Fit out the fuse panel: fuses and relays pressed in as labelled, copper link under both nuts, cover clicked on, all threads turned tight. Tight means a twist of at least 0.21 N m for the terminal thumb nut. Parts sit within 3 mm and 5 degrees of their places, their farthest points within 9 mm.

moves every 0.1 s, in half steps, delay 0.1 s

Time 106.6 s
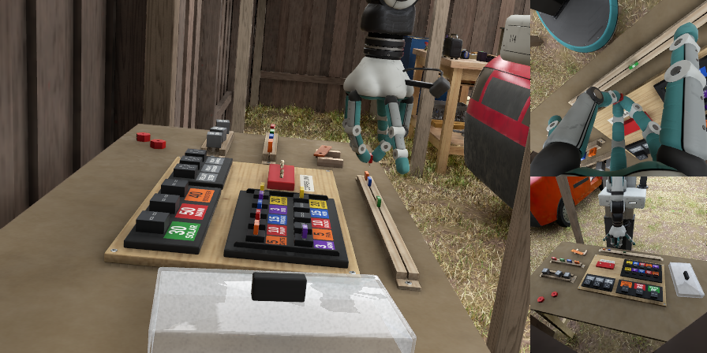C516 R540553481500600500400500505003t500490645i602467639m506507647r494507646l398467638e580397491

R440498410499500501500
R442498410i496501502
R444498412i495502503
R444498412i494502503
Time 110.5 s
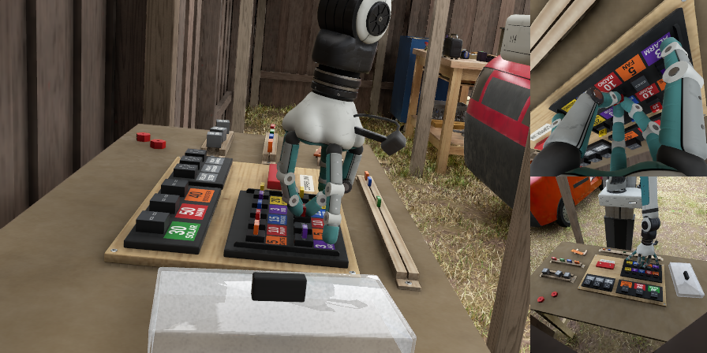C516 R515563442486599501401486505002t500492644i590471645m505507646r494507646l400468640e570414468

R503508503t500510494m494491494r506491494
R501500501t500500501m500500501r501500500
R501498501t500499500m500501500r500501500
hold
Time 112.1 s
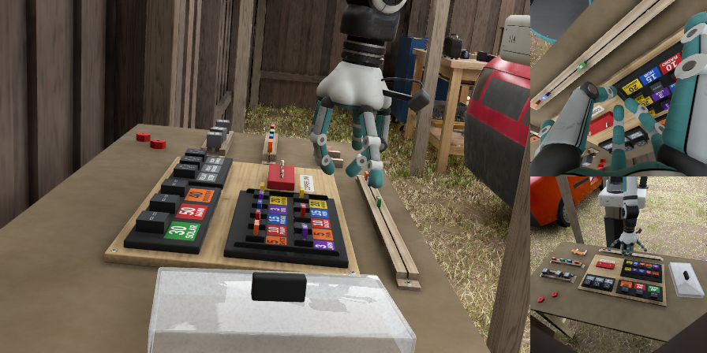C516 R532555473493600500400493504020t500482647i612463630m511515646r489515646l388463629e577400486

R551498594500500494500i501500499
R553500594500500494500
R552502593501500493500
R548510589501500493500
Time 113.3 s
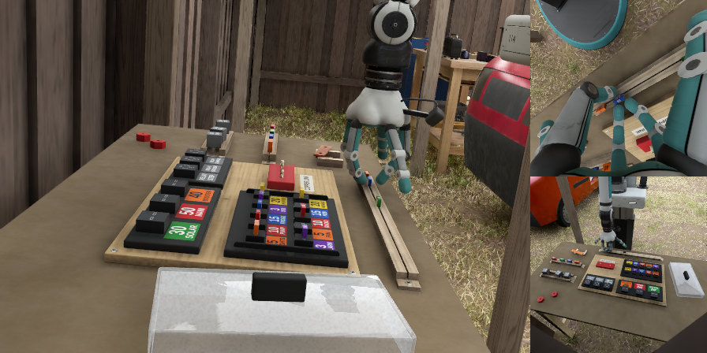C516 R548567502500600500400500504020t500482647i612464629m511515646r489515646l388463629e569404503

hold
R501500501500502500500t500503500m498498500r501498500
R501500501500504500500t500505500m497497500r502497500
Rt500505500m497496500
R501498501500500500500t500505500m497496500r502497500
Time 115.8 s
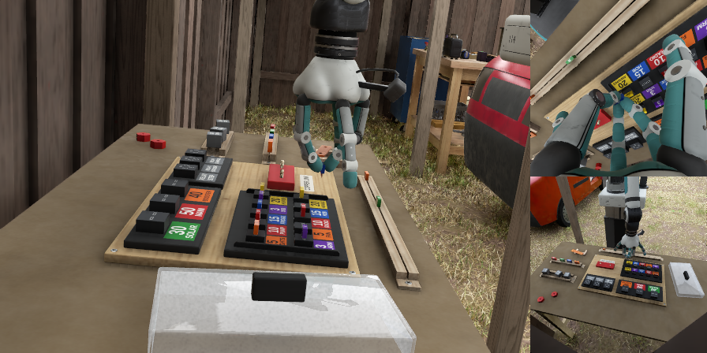C516 R520554460500600501400500506004t500492646i591470644m506508647r493509646l406469643e571407480

R477526463
R491528486499498501500
R500518500
R503506503
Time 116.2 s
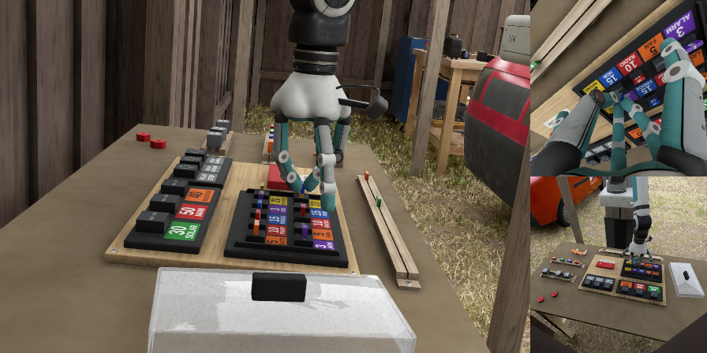C516 R515559453500600500400500505004t500492646i589471645m506508647r493509646l406469643e568412476

R503500503
hold
hold
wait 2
R501502501t500517489i501500500m490486489r509489492l499500499
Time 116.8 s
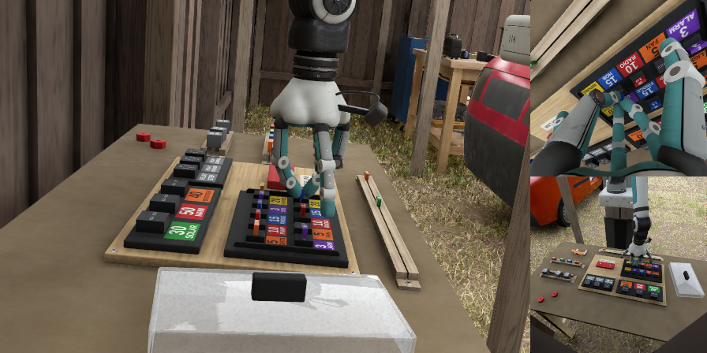C516 R515560453500600500400500505004t500492646i589471645m506508647r493509646l406469643e567412476

R503506500t500521485m487483486r511486489
R503506500l500500499
R501506501i499500500l502501501
R500504503m488482486r511486489l504501502
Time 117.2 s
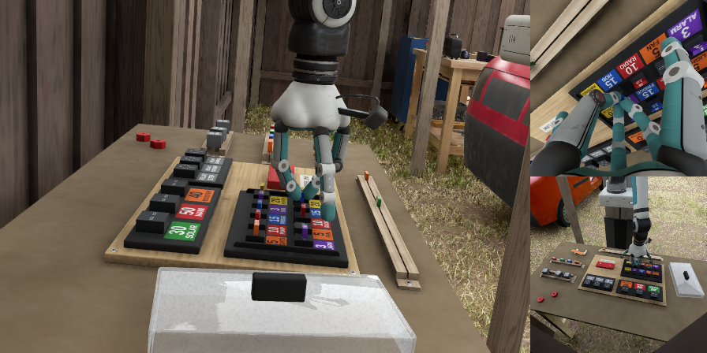C516 R515561453500600500400500505003t500493646i590471645m505509646r493509646l406470643e567413476

R497504503
R504506501
R510508501500500506500
R510508504502500518500
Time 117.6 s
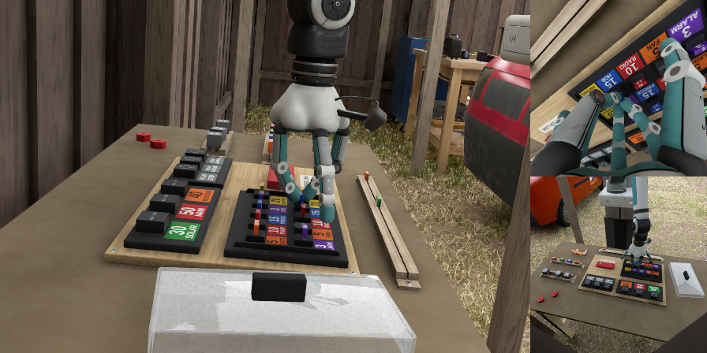C516 R515562453499600500400499505003t500494645i589471645m505509646r493509646l409470645e567413475

R507510504502500524500
R507510501500500517500
hold
Rt500519487m489481485r511485489l502501500
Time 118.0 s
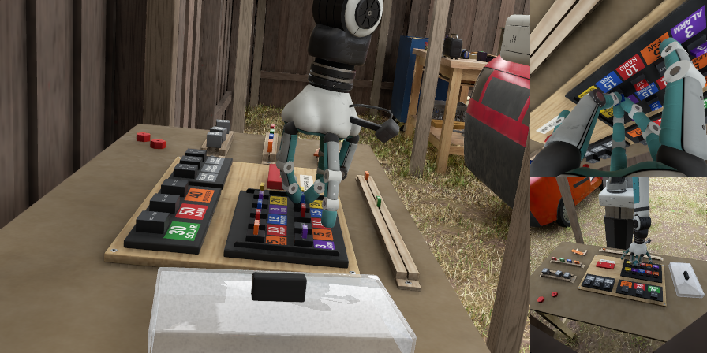C516 R516562453487599501401487505002t500494645i589471645m505509646r493509646l410470645e569411474

hold
Rm488480484r511485488
R504514504r511484488
R506522506
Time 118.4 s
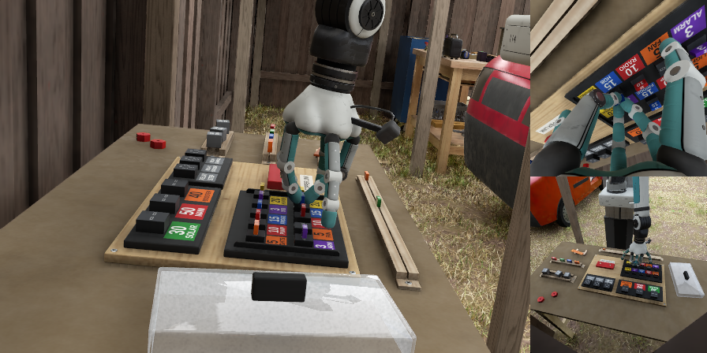C516 R516562453486599501401486505002t500494645i589471645m505509646r493509646l412471645e569412474

R507520504
R504516504t500520486m489482486r512483487
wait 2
R503508503t500510494m494490494r506491494
R500502503t500499500m500499500r500499500
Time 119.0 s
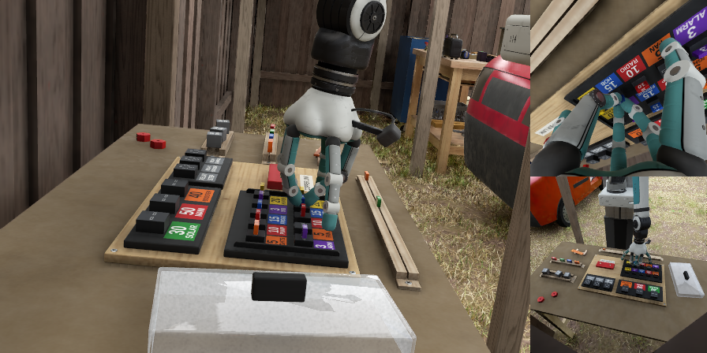C516 R516563453486599500401486505003t500494645i589471645m505509646r493510646l412471645e569412474

R500500503m501500500r499500500
R503500503t500499500r500501500
R503496503m500501499r500500499
R503492503t500498500i502500499m501501499r500501499l498499499
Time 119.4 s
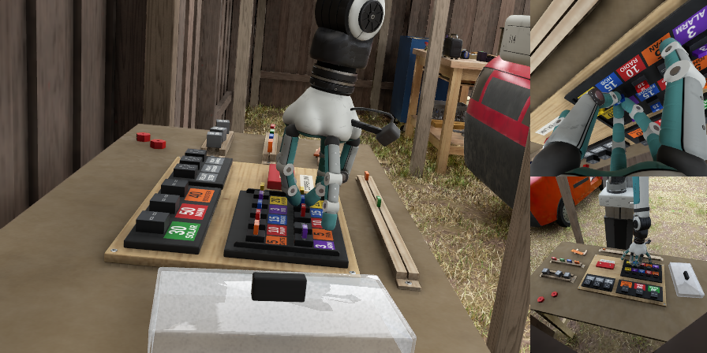C516 R516563453487599501401487505007t500492645i589471645m506511647r492512647l412471645e569412474

R503476503t500493500i506498497m503503499r498503499l494498497
R506462508t500489500i514496492m504504500r497504500l485495492
R519462532t500491501i516495490l486495492
R532470559500500497500t500495501i515495490r499502500l485495490
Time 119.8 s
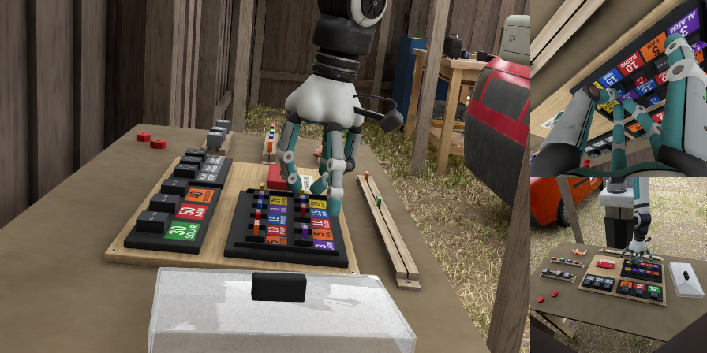C516 R517557455487599501401487505019t500483646i600467639m509514647r489515647l400468639e573407477

R543482579500500494500t500499501i511496492l489496491
R548494589500500494500i507498494m501500500
R552500593500500494500i504499496l494498496
R552498593500500494500
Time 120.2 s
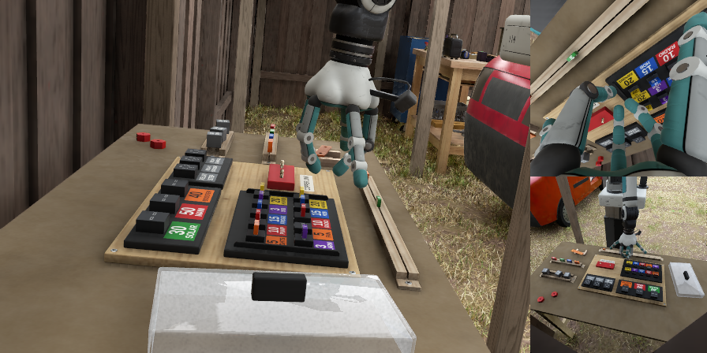C516 R527555473491600500401491505021t500482647i610464632m510515647r489515646l390464631e576401486

R552498593501500493500i502499498
R551498591501500493500i502499498
R552500593501500493500l499500500
R551500591500500494500i504499496
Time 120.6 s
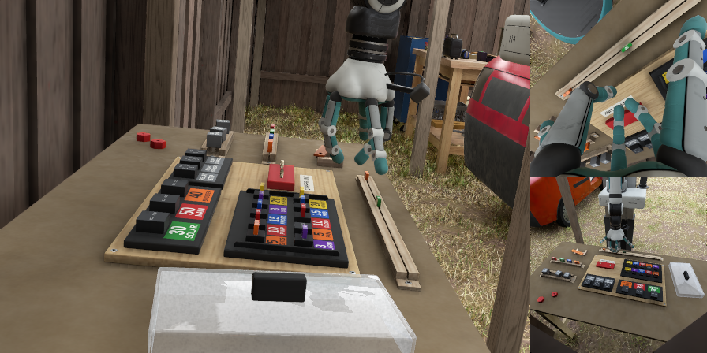C516 R538555493495600500400495505021t500482647i609464633m511515647r489515646l387463629e578398497

R551502591500500494500
R549510587500500494500i504499496
R538530565500500494500i502499498
R523550539501500496500
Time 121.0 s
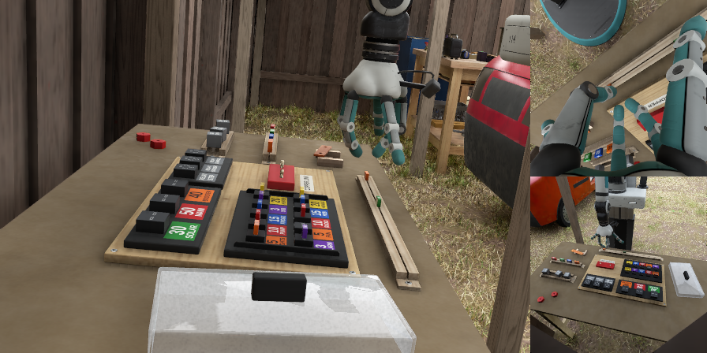C516 R548558510499600499400499505021t500482647i609465633m511515647r489515646l389464631e577398508

R510550518
R503538506i504499496
R501520501
R503508500
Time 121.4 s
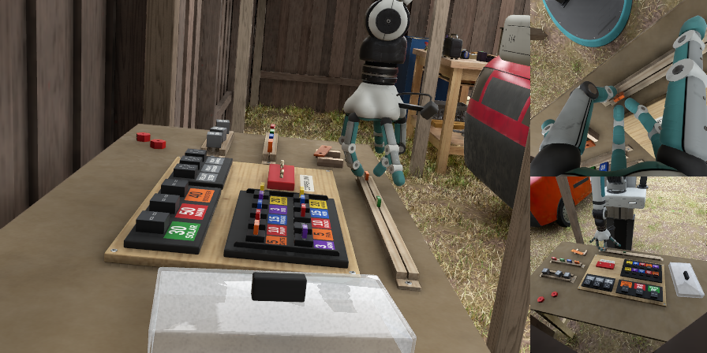C516 R549567512500600500400500504021t500482647i609464633m511515647r489515646l389464631e570404510

hold
hold
hold
Rt500503500m498497500r501498500
Rt500505500m497496500r502496500
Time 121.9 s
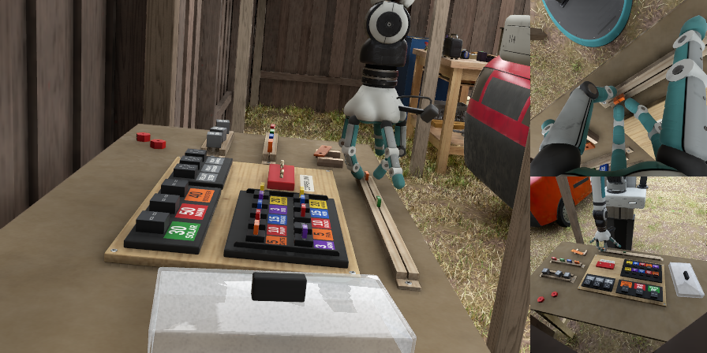C516 R549567512500600500400500505021t500482647i609465633m511515647r489515646l389464631e570405510

Rt500505500m497495500
Rt500505500m497495500r502496500
Rt500505500m497495500r503496500
Rt500505500m496495499
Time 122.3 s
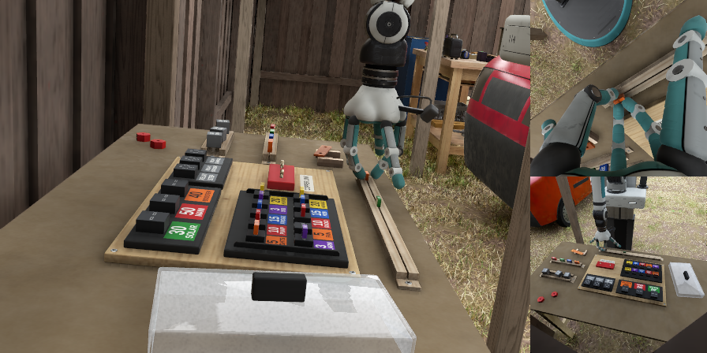C516 R549567512500600500400500505010t500487647i609465633m508510647r491511646l389464631e570405510

Rt500505500m496495500r503496500
Rt500500499m499499499r504496500
R503498503t500503498m497497497r502498498
R503494503t500508495i502499498m495493494r504495495l501500500
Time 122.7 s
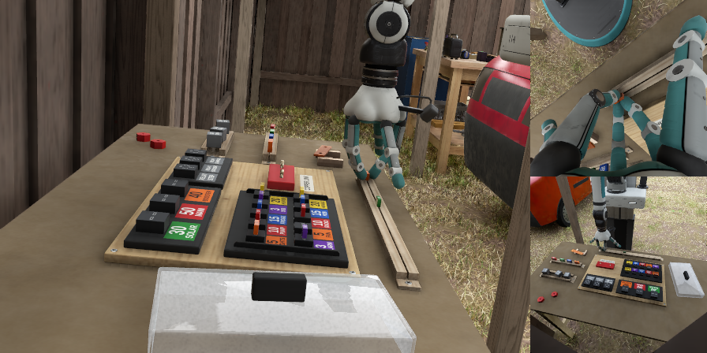C516 R548567512500600500400500505006t500489647i609465633m507508648r493509648l389464631e570404510

R501478501t500513493i499500501m492490493r506492493l504501503
R501460499t500513493i496501504m492490493l506502505
R498442490i494502505r507492494l506502505
R491434477i494502505m493489493l504501503
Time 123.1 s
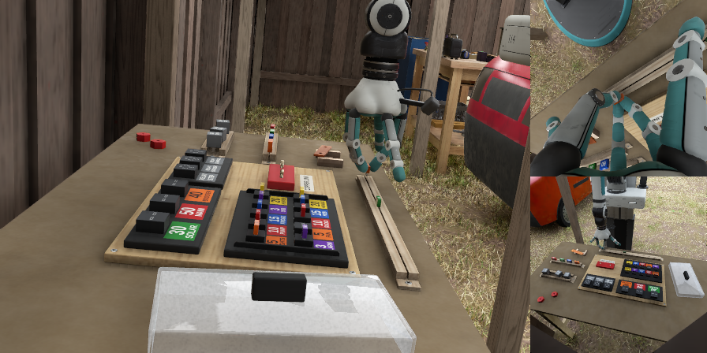C516 R549561512500600500400500505004t500492646i606465635m506508647r493509646l396466637e577399508

R478450448i495502504r507491494
R467474423l502501501
R461490409
R459496407
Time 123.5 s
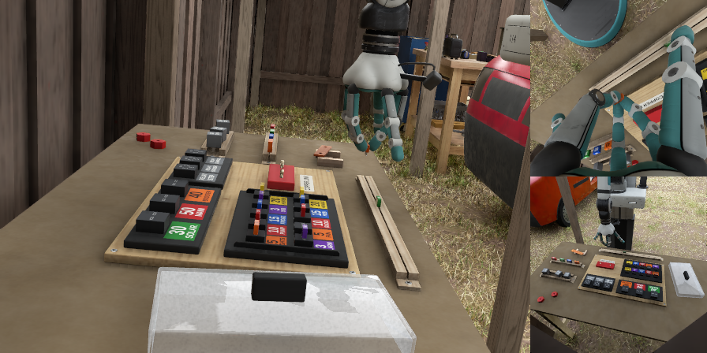C516 R543552499500600501400500505003t500492646i601467639m506508647r493508646l402468641e581395499

R461500406
R462500407
R461498409
R461498409
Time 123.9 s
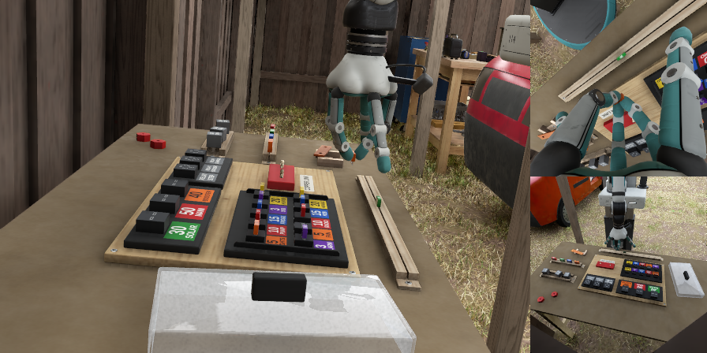C516 R534552479500600501400500505003t500492647i600467640m506508647r493508646l405469643e578399488

R461498409
R461498409
R461498409
R462498407
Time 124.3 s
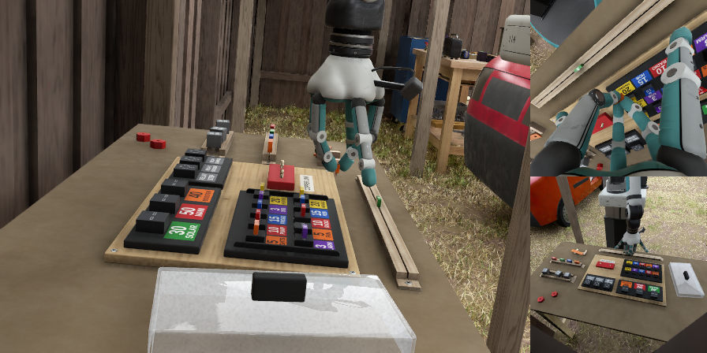C516 R525552458500600501400500505003t500492647i600467640m506508647r493508646l405469643e575404478

R462498407
R462500410
R468512424
R475526442
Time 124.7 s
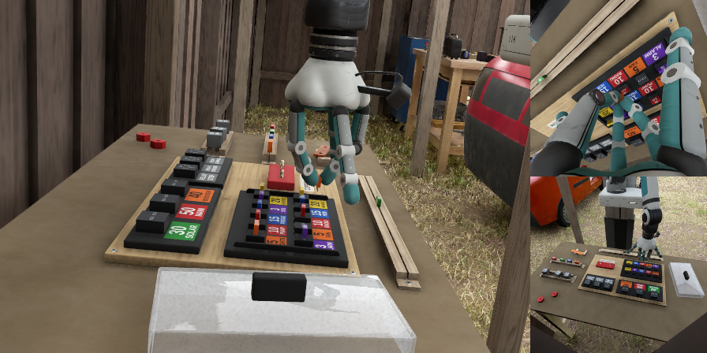C516 R517553438500600501400500505003t500492647i600467640m506508647r493508646l405469643e572412469

R487530468
R496528490t500511493i499500500m492489492r508492493
R500518500
hold
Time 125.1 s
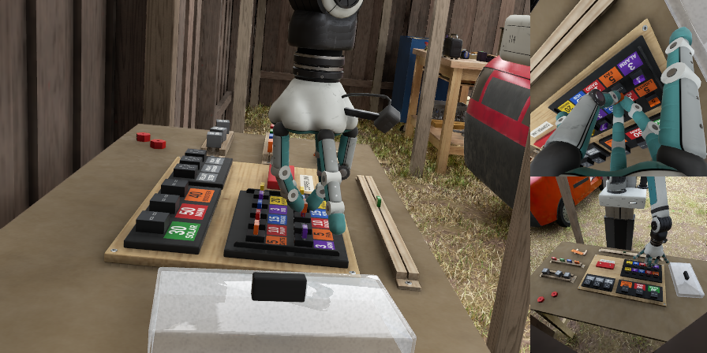C516 R514559432500600501400500505003t500492646i599468640m506508647r494508646l405469643e569417466

R503500503i496501502r507492494
Ri494502503
hold
Ri495502503
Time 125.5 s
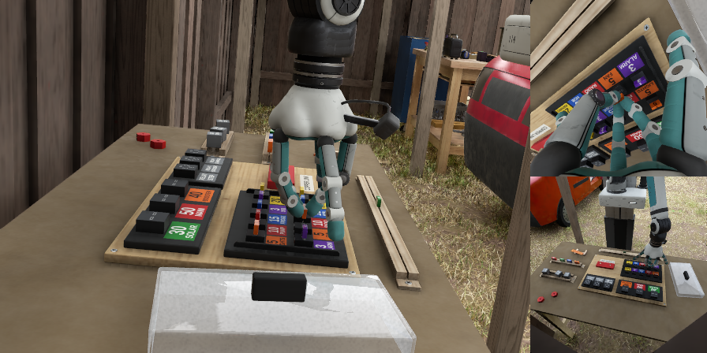C516 R514560432500600500400500505003t500491646i595469642m506508647r494508646l405469643e569417466

R501498501i495502503
hold
hold
R501502501t500513492i499500500m490488490r509490492
